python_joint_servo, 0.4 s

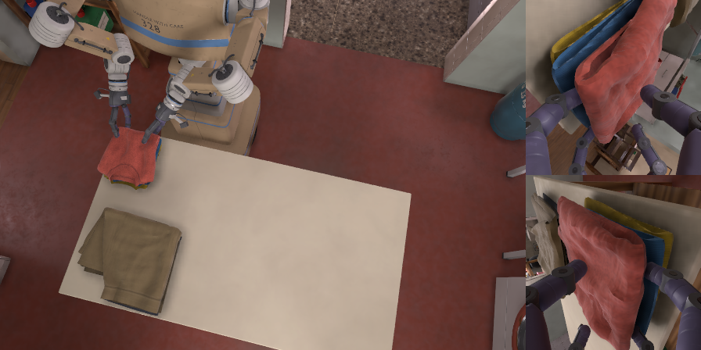R joints 117 -7 -130 129 -73 -48 46, 443 -110 75, 78 12 -61, -62 -1 -79, 51, tips 0 -33 146, 0 35 147. L joints 105 7 -121 120 -35 -58 -8, 442 -6 76, 71 -46 -54, 61 1 79, 50, tips 0 33 146, 0 -33 147. Torso joints 432. Base. Camera 811 497 1263, -27 -6 -96, -24 97 0
right.servo_j([2.049, -0.116, -2.267, 2.244, -1.275, -0.842, 0.799])
right.gripper.move(0.051)
right.move_thumb(0.000, -0.033, 0.146)
right.move_index(0.000, 0.035, 0.147)
left.servo_j([1.831, 0.128, -2.115, 2.097, -0.616, -1.008, -0.140])
left.gripper.move(0.050)
left.move_thumb(0.000, 0.033, 0.146)
left.move_index(0.000, -0.033, 0.147)
torso.move(0.432)
base.move(0.000, 0.000, 0.000)

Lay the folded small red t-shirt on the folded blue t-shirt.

right.servo_j([2.064, -0.093, -2.255, 2.246, -1.261, -0.831, 0.765])
right.gripper.move(0.049)
right.move_index(0.000, 0.034, 0.147)
left.servo_j([1.842, 0.133, -2.106, 2.092, -0.624, -0.988, -0.138])
left.gripper.move(0.055)
left.move_thumb(0.000, 0.034, 0.146)
left.move_index(0.000, -0.038, 0.147)
base.move(0.000, 0.000, -0.001)
